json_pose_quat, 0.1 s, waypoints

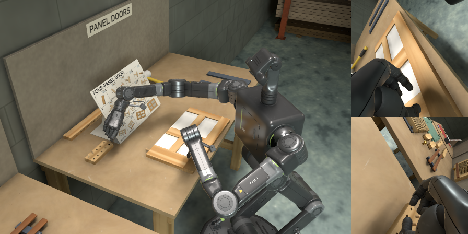R 636 -277 92, 28 -1 -96, 45 89 12, 11, tips 17 28 106, 18 66 107, 6 44 74, -10 41 66, -21 39 59. L 311 -95 67, 19 -19 -96, 71 71 0, 14, tips 15 -26 124, 15 -68 125, 6 -43 74, -10 -40 66, -22 -39 60. Base. Camera 774 1025 1100, -27 -78 -57, -95 32 1
{"right": {"position": [0.636, -0.277, 0.092], "rotation": [0.141, 0.236, 0.961, 0.029], "gripper": 0.011, "thumb": [0.017, 0.028, 0.106], "index": [0.018, 0.066, 0.107], "middle": [0.006, 0.044, 0.074], "ring": [-0.010, 0.041, 0.066], "little": [-0.021, 0.039, 0.059]}, "left": {"position": [0.311, -0.095, 0.067], "rotation": [0.124, 0.379, 0.916, -0.052], "gripper": 0.014, "thumb": [0.015, -0.026, 0.124], "index": [0.015, -0.068, 0.125], "middle": [0.006, -0.043, 0.074], "ring": [-0.010, -0.040, 0.066], "little": [-0.022, -0.039, 0.060]}, "base": [0.000, 0.000, 0.000]}

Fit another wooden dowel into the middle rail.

{"right": {"position": [0.673, -0.280, 0.092], "rotation": [0.248, 0.192, 0.949, 0.006]}, "left": {"position": [0.312, -0.095, 0.067], "rotation": [0.124, 0.379, 0.915, -0.055], "thumb": [0.014, -0.026, 0.124], "little": [-0.021, -0.039, 0.060]}}
